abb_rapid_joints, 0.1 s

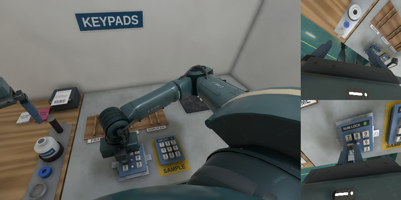R joints 69 40 -91 125 -112 88 112, 324 -115 62, 1 0 -100, -44 -90 0, 17. L joints 100 29 -85 97 -80 99 -111, 452 95 273, 0 0 -100, 0 -100 0, 110. Torso joints 386. Base. Head -39 42. Camera 95 -52 541, 58 -46 -67, -62 -78 0
T_ROB_R: MoveAbsJ [68.9,39.7,-91.2,125.3,-112.3,87.7,112.1], vmax, fine, tool0;
T_ROB_R: g_MoveTo 17.0;
T_ROB_L: MoveAbsJ [99.8,29.2,-84.6,96.6,-80.2,99.0,-111.4], vmax, fine, tool0;
T_ROB_L: g_MoveTo 110.0;
Set_torso [386.0];
Set_base [0.0,0.0,0.0];
Set_head [-38.6,42.0];

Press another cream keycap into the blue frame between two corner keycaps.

T_ROB_R: MoveAbsJ [68.8,39.7,-91.1,125.2,-112.3,87.5,112.1], vmax, fine, tool0;
T_ROB_R: g_MoveTo 8.7;
Set_base [0.0,0.1,0.0];
